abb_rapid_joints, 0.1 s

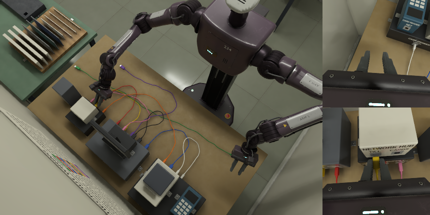R joints 22 51 -20 80 -43 -30 -112, 631 -414 111, 63 0 -77, 0 -100 1, 15. L joints 16 99 -33 129 -41 -32 -51, 470 391 222, 63 16 -76, 25 -97 1, 29. Torso joints 847. Base. Camera 807 233 1475, -27 -24 -93, -64 77 -1
T_ROB_R: MoveAbsJ [22.2,51.4,-20.5,80.1,-43.2,-29.7,-112.0], vmax, fine, tool0;
T_ROB_R: g_MoveTo 15.0;
T_ROB_L: MoveAbsJ [15.9,98.7,-32.5,128.6,-41.5,-32.2,-50.6], vmax, fine, tool0;
T_ROB_L: g_MoveTo 28.9;
Set_torso [847.0];
Set_base [0.0,0.0,0.0];

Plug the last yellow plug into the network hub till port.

T_ROB_R: MoveAbsJ [23.6,50.5,-21.1,78.5,-42.6,-29.8,-113.0], vmax, fine, tool0;
T_ROB_R: g_MoveTo 0.0;
T_ROB_L: MoveAbsJ [15.9,98.2,-32.3,128.3,-41.9,-32.3,-50.8], vmax, fine, tool0;
